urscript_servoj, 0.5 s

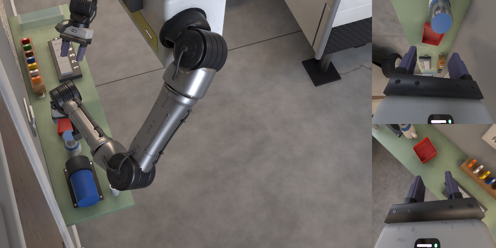R joints -42 56 -18 125 -163 19 10, 220 -276 186, 54 46 -71, 64 -76 0, 46. L joints 41 16 -86 102 44 -74 -24, 330 -61 186, -2 -26 -97, 95 -31 7, 70. Torso joints 680. Base. Camera 546 993 1803, -28 -44 -85, -87 50 2
servoj([-0.7361, 0.9755, -0.3187, 2.1835, -2.8407, 0.3330, 0.1660]) # right
rq_move(130) # right
servoj([0.7124, 0.2740, -1.5096, 1.7754, 0.7703, -1.2985, -0.4229]) # left
rq_move(65) # left
set_torso([0.680])
set_base([0.000, 0.000, 0.0000])

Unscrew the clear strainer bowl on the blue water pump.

servoj([0.8471, 0.2247, -1.6730, 1.6658, 0.8397, -1.3838, -0.8244]) # left
set_base([0.000, 0.000, 0.0002])
